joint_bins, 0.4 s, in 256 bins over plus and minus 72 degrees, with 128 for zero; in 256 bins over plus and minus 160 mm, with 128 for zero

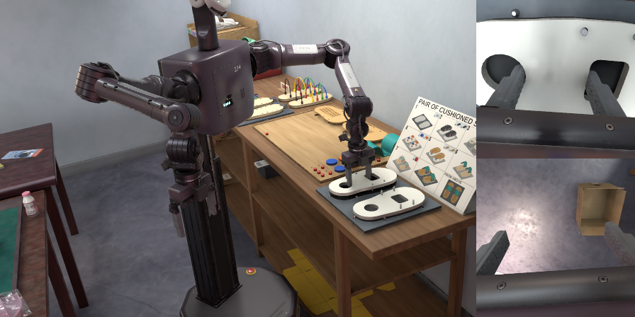R joints -6 117 -5 107 -72 22 110, 388 -476 266, 0 0 -100, 0 100 0, 110. L joints 84 49 -112 95 -63 -7 106, 460 260 48, 0 1 -100, 49 87 1, 68. Torso joints 790. Base. Camera 1259 -1212 953, -62 66 -42, 76 64 -13

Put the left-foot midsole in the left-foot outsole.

128 128 128 128 128 128 128 255 126 127 128 127 130 127 127 135 128 128 128 128
